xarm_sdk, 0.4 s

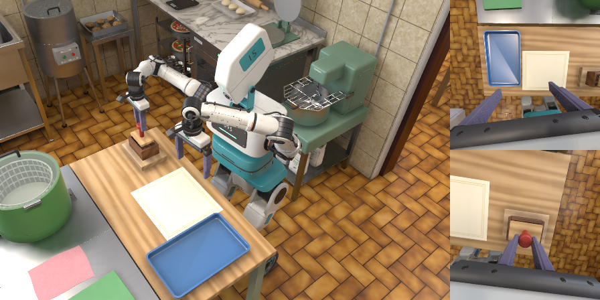R 321 -383 1038, 0 0 -100, -15 -99 0, 35. L 431 90 1207, 0 0 -100, 0 -100 0, 128. Base. Camera 1121 855 2266, -54 -48 -69, -69 72 4
right.set_servo_cartesian([321.0, -383.3, 1038.1, 180.0, 0.0, -8.9])
right.set_gripper_position(230)
left.set_servo_cartesian([430.9, 89.8, 1206.8, 179.9, 0.0, 0.1])
left.set_gripper_position(850)
base.move(0.0, 0.0, 0.0)

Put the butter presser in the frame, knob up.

right.set_servo_cartesian([319.2, -382.5, 1027.8, 180.0, -0.1, -8.8])
right.set_gripper_position(0)
left.set_servo_cartesian([431.0, 89.8, 1206.9, 179.9, 0.0, 0.1])
